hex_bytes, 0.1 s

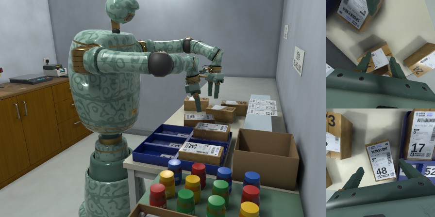R 163 353 1161, 21 98 -2, -11 1 -99, 100. L 256 333 1292, -4 100 -4, -33 2 94, 53. Base. Camera 475, -1 30 95, 100 2 0

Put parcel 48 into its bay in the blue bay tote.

80080080080080080011F79280D80178F8929535F6800800800
